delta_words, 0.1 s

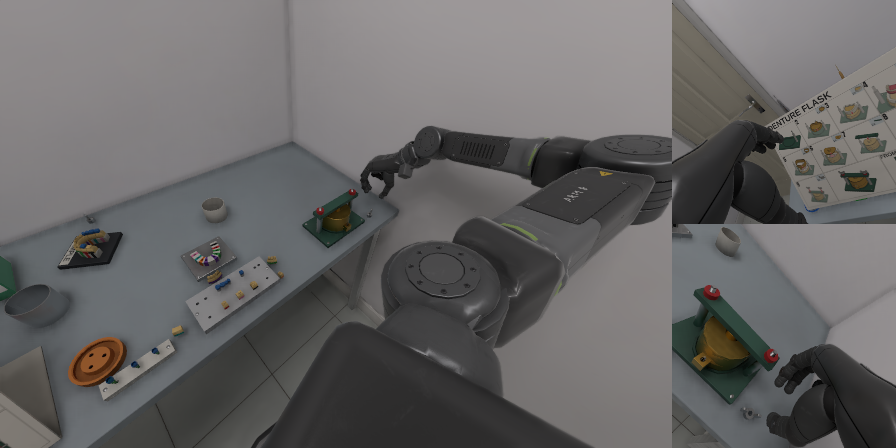R 153 451 583, 1 100 8, -82 -3 57, 30, tips 15 24 125, 24 69 125, 6 69 126, -10 40 66, -21 39 59. L -492 253 -215, -30 94 17, 81 34 -47, 96, tips 15 12 123, 21 -106 124, 4 -106 125, -13 -107 122, -28 -104 102. Base. Head -60 43. Camera 1318, 6 71 70, 100 -9 0

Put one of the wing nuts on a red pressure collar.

R right 4 down 40 away 2 tipnear 1 cw 1t500500500i500500500m500500500l500500500 L right 0 B500500500
